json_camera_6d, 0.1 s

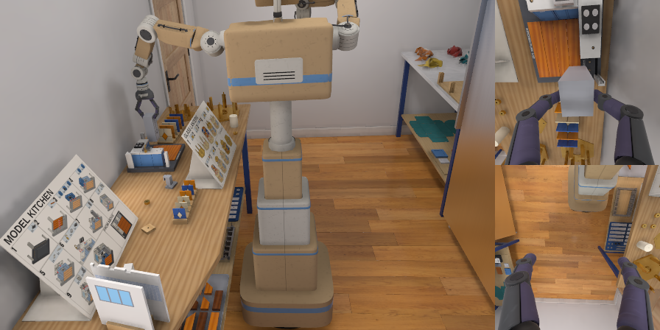R 293 -544 2082, 7 87 49, -99 2 10, 126, tips 0 -74 146, 0 74 147. L -509 -252 2072, 8 87 49, -99 3 11, 41, tips 0 28 145, 0 -29 146. Base. Camera 959, -7 -87 -49
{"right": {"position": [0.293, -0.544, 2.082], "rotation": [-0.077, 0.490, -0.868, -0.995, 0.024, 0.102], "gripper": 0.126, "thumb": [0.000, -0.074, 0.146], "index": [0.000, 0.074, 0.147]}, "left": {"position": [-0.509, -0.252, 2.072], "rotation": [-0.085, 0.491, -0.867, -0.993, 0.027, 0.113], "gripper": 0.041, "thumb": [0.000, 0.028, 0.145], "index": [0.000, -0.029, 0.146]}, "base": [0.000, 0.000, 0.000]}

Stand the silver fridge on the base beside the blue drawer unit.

{"right": {"position": [0.293, -0.544, 2.081], "rotation": [-0.077, 0.490, -0.868, -0.995, 0.025, 0.102], "gripper": 0.126, "thumb": [0.000, -0.074, 0.146], "index": [0.000, 0.074, 0.147]}, "left": {"position": [-0.534, -0.226, 2.080], "rotation": [-0.073, 0.490, -0.869, -0.995, 0.023, 0.097], "gripper": 0.027, "thumb": [0.000, 0.003, 0.136], "index": [0.000, 0.009, 0.130]}, "base": [0.000, 0.000, 0.000]}
